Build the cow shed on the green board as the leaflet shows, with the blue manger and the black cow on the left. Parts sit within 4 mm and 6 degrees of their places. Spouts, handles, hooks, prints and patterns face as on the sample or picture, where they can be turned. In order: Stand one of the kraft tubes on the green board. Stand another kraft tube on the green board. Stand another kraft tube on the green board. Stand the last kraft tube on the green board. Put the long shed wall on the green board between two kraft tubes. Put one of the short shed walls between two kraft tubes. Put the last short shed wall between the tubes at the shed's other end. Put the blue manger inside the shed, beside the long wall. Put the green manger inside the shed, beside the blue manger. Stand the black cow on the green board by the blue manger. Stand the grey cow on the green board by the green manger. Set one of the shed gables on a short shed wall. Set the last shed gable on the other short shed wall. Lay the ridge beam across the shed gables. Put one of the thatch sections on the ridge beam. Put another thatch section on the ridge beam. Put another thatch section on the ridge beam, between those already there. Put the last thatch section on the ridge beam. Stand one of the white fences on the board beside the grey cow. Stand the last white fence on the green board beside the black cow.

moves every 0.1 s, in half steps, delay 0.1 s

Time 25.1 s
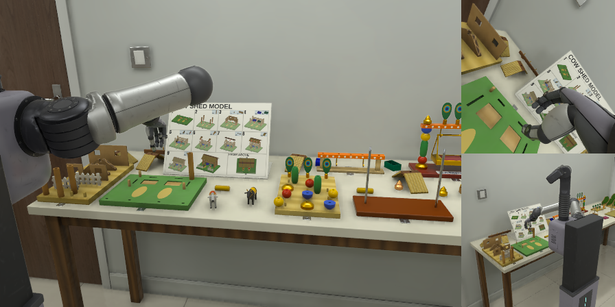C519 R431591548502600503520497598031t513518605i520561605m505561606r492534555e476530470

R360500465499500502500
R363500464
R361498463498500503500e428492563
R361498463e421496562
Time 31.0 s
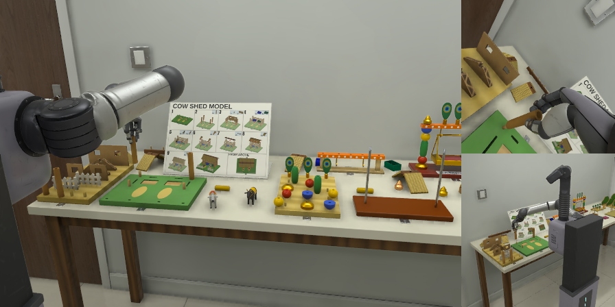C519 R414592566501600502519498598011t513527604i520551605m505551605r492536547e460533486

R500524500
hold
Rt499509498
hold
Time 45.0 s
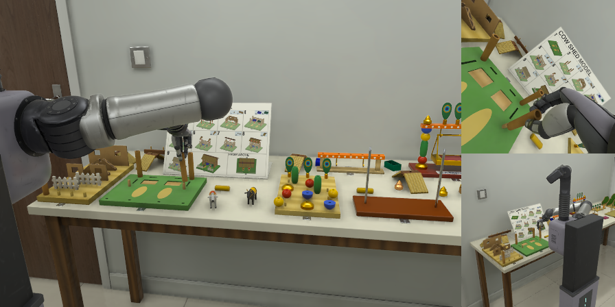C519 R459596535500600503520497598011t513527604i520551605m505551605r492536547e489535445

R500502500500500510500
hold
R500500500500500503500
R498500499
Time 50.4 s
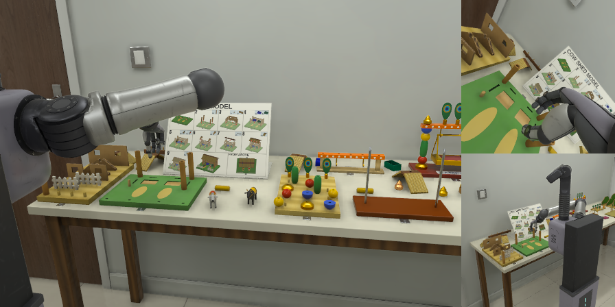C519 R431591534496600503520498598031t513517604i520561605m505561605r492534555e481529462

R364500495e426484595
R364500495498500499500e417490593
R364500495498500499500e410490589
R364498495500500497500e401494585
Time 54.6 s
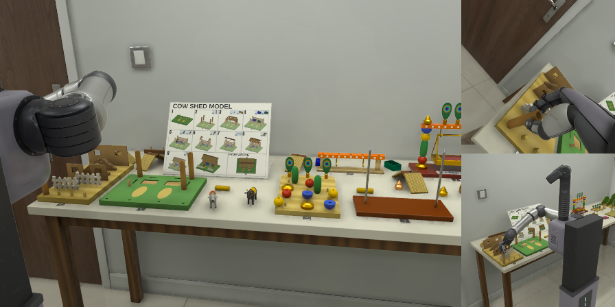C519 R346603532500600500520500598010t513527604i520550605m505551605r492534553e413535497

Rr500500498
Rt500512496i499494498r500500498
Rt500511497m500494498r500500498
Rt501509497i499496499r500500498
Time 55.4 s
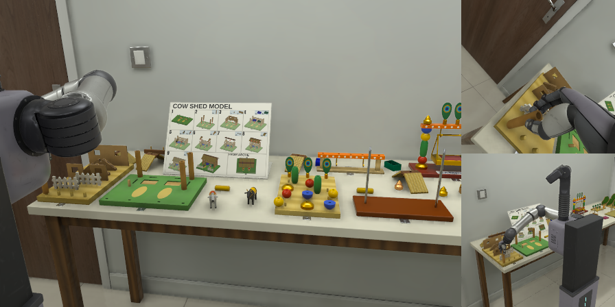C519 R346599532500600500520501598010t513527604i520550605m505551605r492535548e414533497

R523424503
R561428510
R598444518503500500500r499501499e597464492
R625466522e619476487
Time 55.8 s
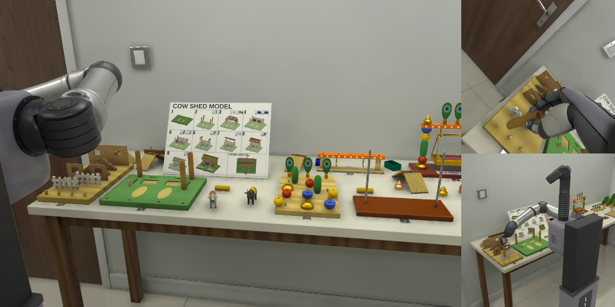C519 R354588533500600500520500598010t513527604i520549605m505551605r492536547e423527496

R636484525e624488480
R640494525501500498500e626496472
R640498525
R640500525501500498500
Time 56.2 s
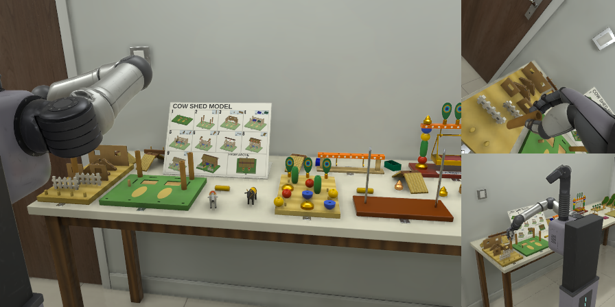C519 R377586538500600501520499598010t513527604i520549605m505551605r491536547e443525492

R640502525
R638502524503500500500e607508441
R630512522
R614530520
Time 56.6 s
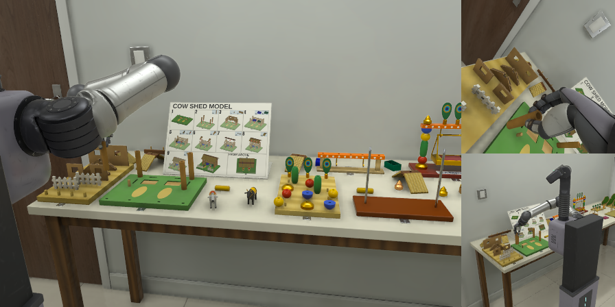C519 R400586542500600502520498598010t513527604i520549605m505551605r491536547e461526483

R585548515
R547554508
R518544504
R503528500
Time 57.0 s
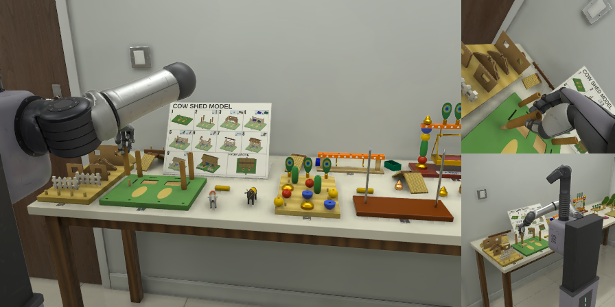C519 R411595544500600502520498598010t513527604i520549605m505551605r491536547e467530479

R498510499501500498500
hold
hold
hold
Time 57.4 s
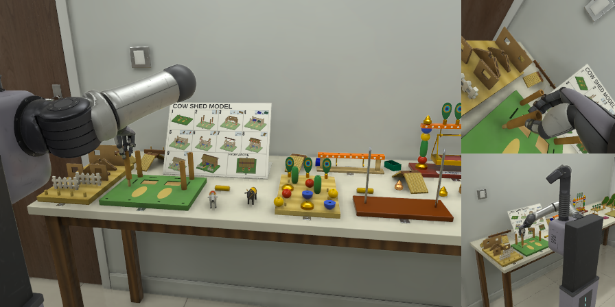C519 R411596544500600503520497598010t513527604i520549605m505551605r491536547e467530480

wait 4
R497500500497500500500
R494504501496500502500
R494506501
R496506499497500500500
R497508500
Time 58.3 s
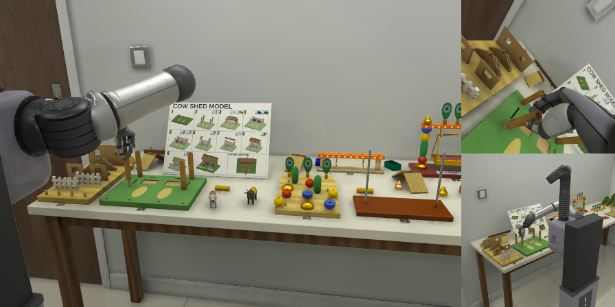C519 R411597544500600501520499598010t513527604i520549605m505551605r491536547e467531480

R498508499
hold
R498502499
hold
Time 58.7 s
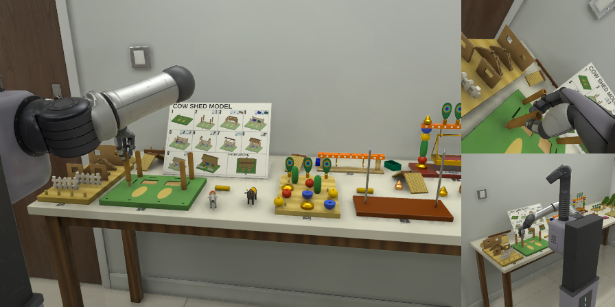C519 R411598544500600501520499598010t513527604i520549605m505551605r491536547e467531480

hold
R498512499t501518493i499492497m500490496
R498520499t502519493i499491497e499520504
R498526499t502520492m500489495e499518504
R498526499i498491497e499520504
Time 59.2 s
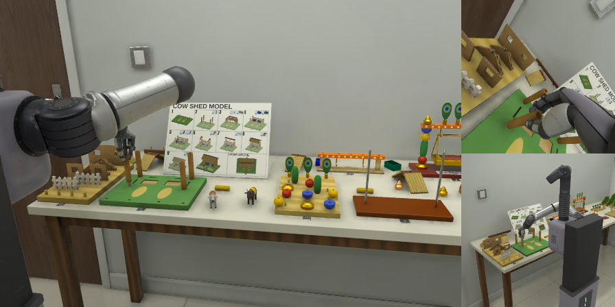C519 R411600544500600501520499598009t513528604i521549605m505551605r491536547e467533481

R498524499499500502500e496514505
R498520499
R498514499
hold
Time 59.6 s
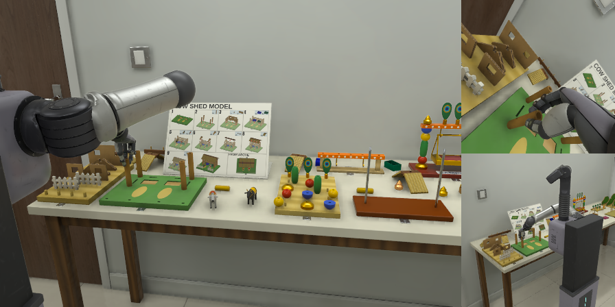C519 R411603544499600500520500598009t513528604i520549605m505551605r491536547e466534481

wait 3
Rt501510497i499495499m500494498
Rt500501500i500500501m500499500
Rt500499500i500502500m500502500
Rt500498500i500503499m500503500
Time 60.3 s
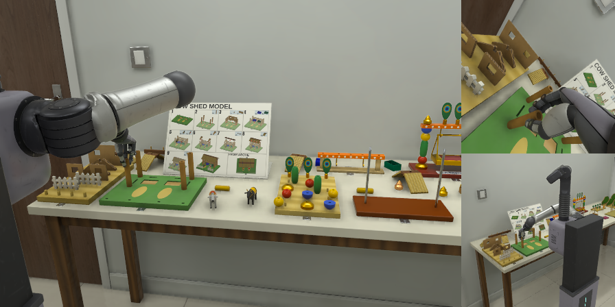C519 R411603544499600501520500598011t513526604i521550606m506551605r491536547e466535481

Rt500497499i500504499m500504499
Rt500492500i500509500m500508500r500499502
Rt500492500i500509500r500498505
Rr501498506
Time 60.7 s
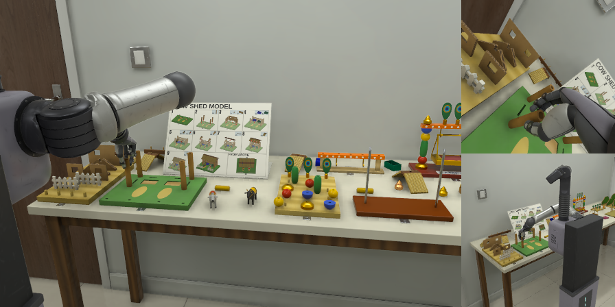C519 R411604544499600500520500598023t513521604i521556605m506558605r491536548e466535481

Rt500498500r501499505
Rr500500504
hold
Rr500500502
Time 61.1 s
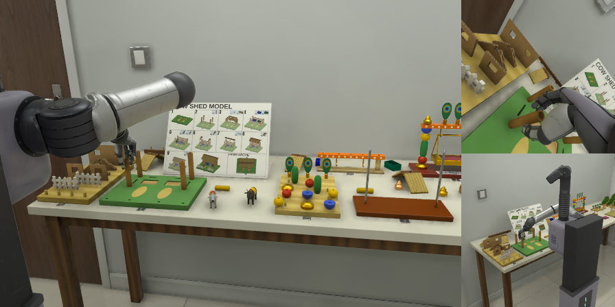C519 R411604544499600500520500598030t513518604i520561605m506561605r492534554e466535481

hold
hold
R498480499
R497460500
R495438506
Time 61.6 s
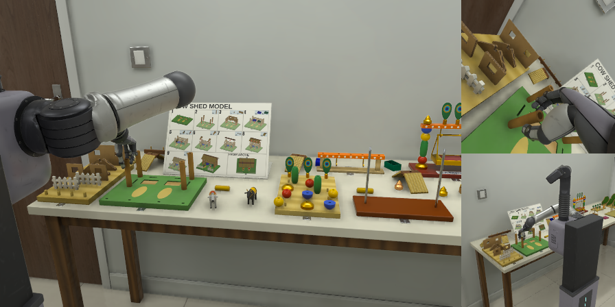C519 R411602544499600500520500598030t513518604i520561605m506561605r492534555e467534481

R491430518t500503500i499497500m500496500
R480442548t500504501i499496501m500495500
R468462579m500495500e446492539
R460482603t500504500i500496500m500496500e428510553
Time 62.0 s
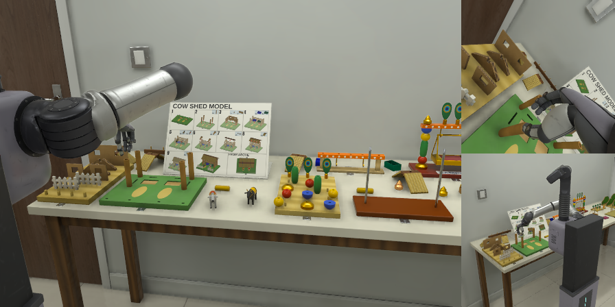C519 R408592551499600500520500598023t513521605i520557606m506556605r492534555e463529483

R455492612501500498500e414518558
R455496610501500498500t501510497i500494498m500495498r500500499e411524552
R460498600t500503499i500498499m500498499r500499500
R467498581t501509497i499495499m499495498r500500498
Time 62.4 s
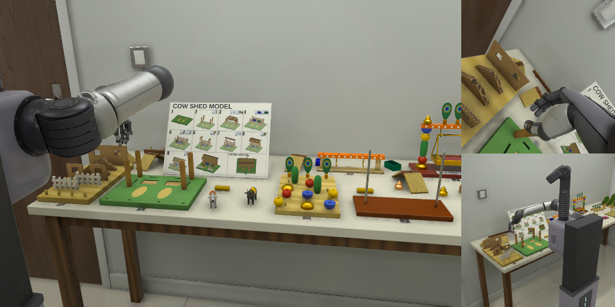C519 R402591569500600500520500598012t513528603i520552604m506552604r492534555e448532492

R477500558t501514495i499493498m499493497r500500497
R486498535t501516495i499492498m499493497
Rt499492503i501505501m500505502r500500502
hold
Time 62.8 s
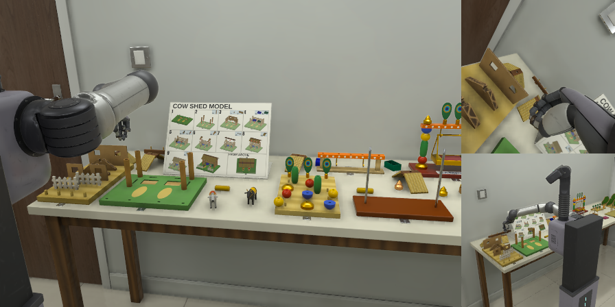C519 R399591577500600500520500598000t514538600i519548603m504547602r492534553e441535495

Ri501506502m501507503
hold
hold
B502503500
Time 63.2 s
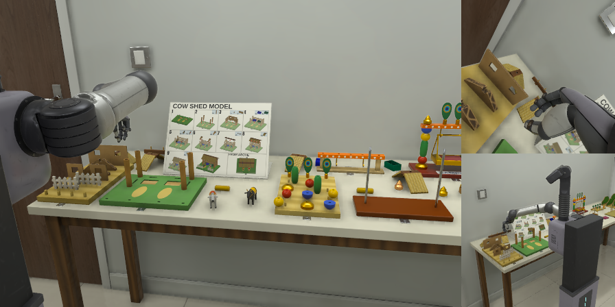C519 R399591577500600500520500598016t513525604i520554605m505554605r492534556e440535495

B509513500
B517527499
B525538499
B529543499
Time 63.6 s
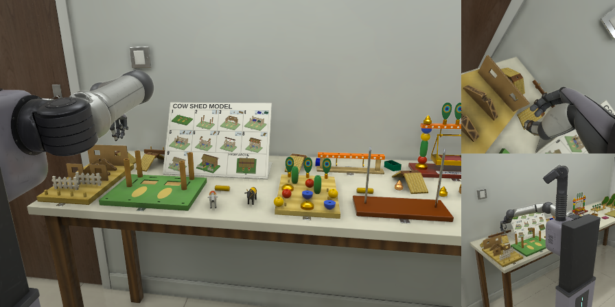C519 R391591585500600501520499598016t513525604i520554605m505554605r492534556e432535503

B528543499
B523536499
B516524499
B507510500
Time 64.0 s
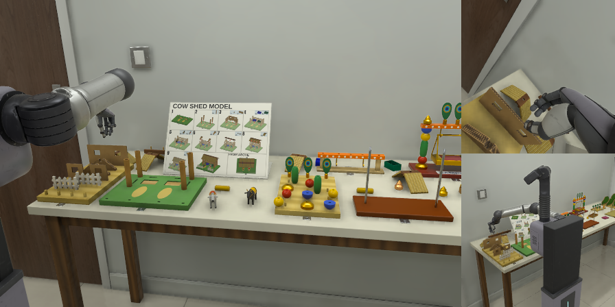C519 R377592599500600500520500598016t513525604i520554605m505554605r492534556e420534516

hold
hold
hold
hold
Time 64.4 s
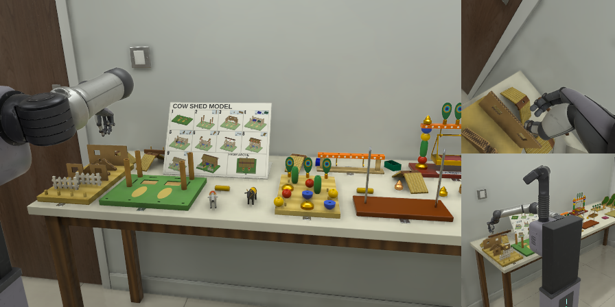C519 R378591598500600501520500598016t513525604i520554605m505554605r492534556e419535516

hold
hold
hold
R498508496
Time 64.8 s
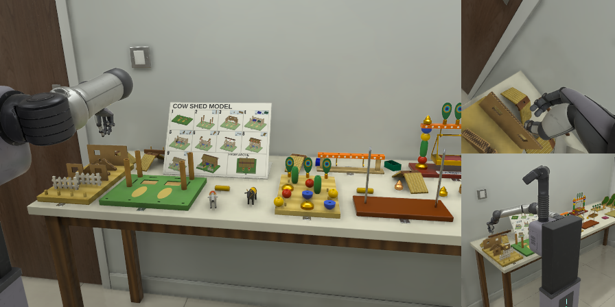C519 R378591599500600500520500598016t513525604i520554605m505554605r492534556e419535516

R495520496
R495528496
R497526498
R498516499
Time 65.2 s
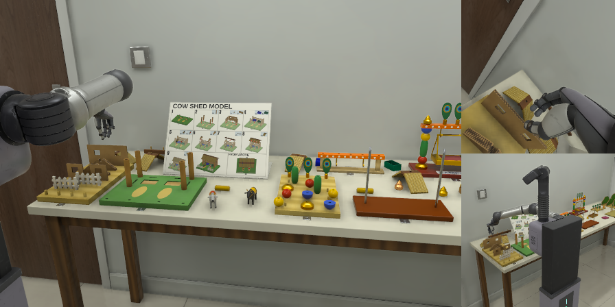C519 R377595598500600500520500598016t513525604i520554605m505554605r492534556e419536516

hold
hold
hold
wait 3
R498520499500498500500
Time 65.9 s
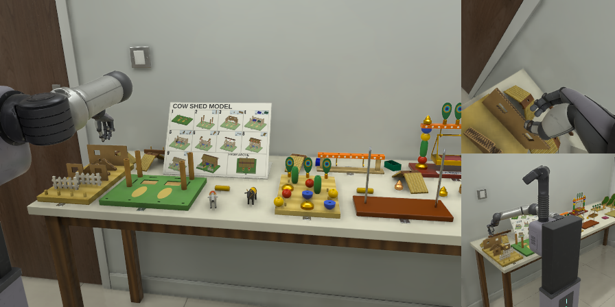C519 R377596599500600500520500598016t513525604i520554605m505554605r492534556e419537517

R498540499
R500550500
R500544500
R498528499
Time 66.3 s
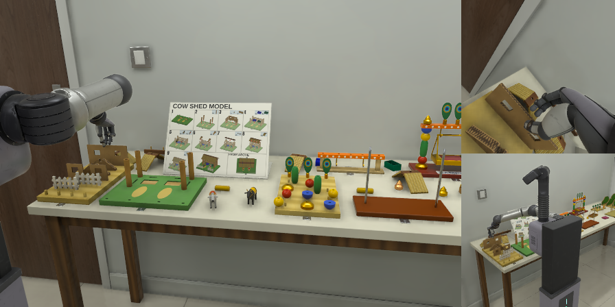C519 R377603599500600500519500598016t513525604i520554605m505554605r492534556e418540517

hold
hold
Rt500504500i500495500m500496500
Rt500505500m500495500
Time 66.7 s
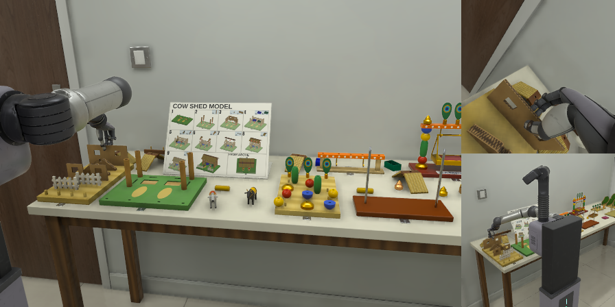C519 R377605599500600500519500598015t513525604i520553606m505553605r492534556e417541517

Rt500505500i500494500m500495500
Rt500505500i500494500m500495500
Rt500504500i500494500m500495500
Rt500504500i500494500m500495500
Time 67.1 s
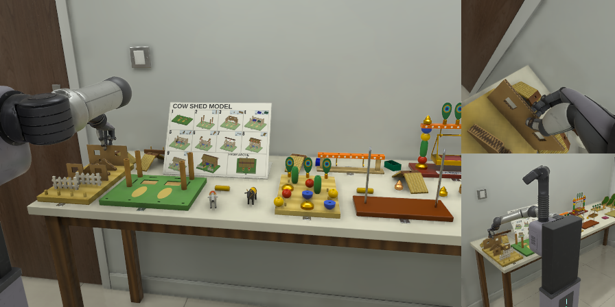C519 R377605599500600500519500598003t513531605i520546606m506547605r492534556e417541517

Rt500501499i499498499m500499499
Rt500506498i499497499m500499499r500500499
Rr500500497
Rt500507498i499497499m500498499
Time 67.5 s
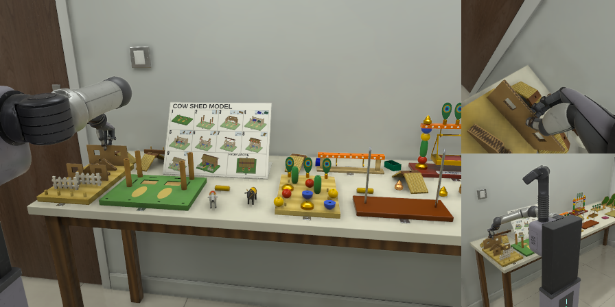C519 R377605599500600500519500598002t513531605i520545606m506546605r492534554e417541517

Ri499496498
Rr500500498
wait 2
R498480499
R498460499e507486498
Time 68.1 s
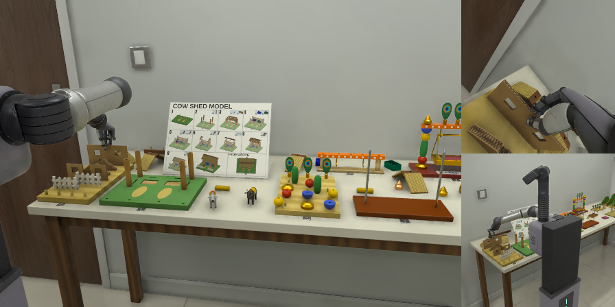C519 R377605599500600500520500598001t513531604i520545606m506546605r492534551e417540517

R500432497e511472496
R504412495e515464494
R522398482
R544396466
